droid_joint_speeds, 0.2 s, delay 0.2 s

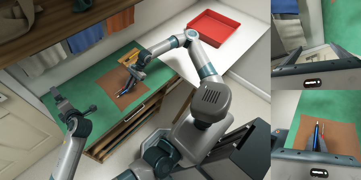R joints 99 33 -93 115 105 -51 -11, 527 41 26, 0 62 -79, 100 0 0, 18. L joints 134 79 -100 134 65 -71 -30, 580 400 251, 91 0 -42, -42 0 -91, 128. Torso joints 457. Base. Camera 84 365 903, 39 -35 -85, -67 -74 0

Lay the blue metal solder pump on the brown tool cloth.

[0.00, 0.00, 0.00, 0.00, 0.00, 0.00, 0.00, 0.89, 0.00, 0.00, 0.00, 0.00, 0.00, 0.00, 0.00, 0.00, 0.000, 0.000, 0.000, 0.00]
